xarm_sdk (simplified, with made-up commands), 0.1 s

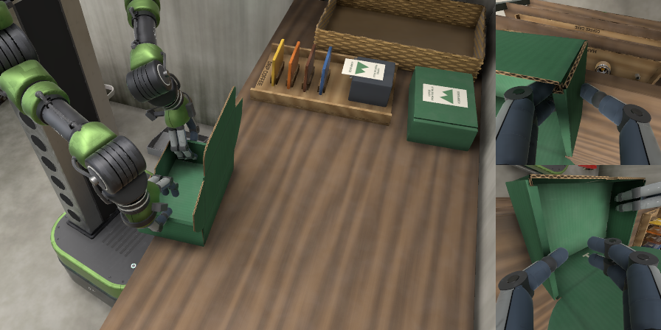R 472 -197 920, -13 66 -74, -30 69 66, 23, tips 0 -21 146, 12 19 146, -12 19 147. L 383 -8 855, 33 -12 -94, -23 95 -20, 4, tips 0 9 142, 12 -12 145, -12 -12 145. Base. Camera 933 -602 1687, -36 56 -74, 84 54 0
right.set_servo_cartesian([471.7, -197.2, 919.8, 138.5, 6.1, -162.2])
right.set_gripper_position(155)
right.move_thumb(0.0, -20.9, 145.6)
right.move_index(11.5, 19.2, 146.4)
right.move_middle(-11.5, 19.1, 147.0)
left.set_servo_cartesian([382.5, -7.7, 854.9, -167.8, 16.4, -162.8])
left.set_gripper_position(24)
left.move_thumb(0.0, 8.9, 141.8)
left.move_index(11.5, -12.1, 144.6)
left.move_middle(-11.5, -11.5, 145.2)
base.move(0.0, 0.0, 0.0)

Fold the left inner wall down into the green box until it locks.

right.set_servo_cartesian([470.9, -197.6, 913.9, 138.0, 5.8, -162.3])
right.set_gripper_position(255)
right.move_thumb(0.0, -35.8, 148.5)
right.move_index(11.5, 19.1, 146.4)
right.move_middle(-11.5, 19.0, 147.0)
left.set_servo_cartesian([383.4, -8.3, 850.6, -169.3, 16.0, -163.0])
left.set_gripper_position(2)
left.move_thumb(0.0, -6.7, 133.8)
left.move_index(11.5, 1.9, 138.1)
left.move_middle(-11.5, 6.5, 136.7)
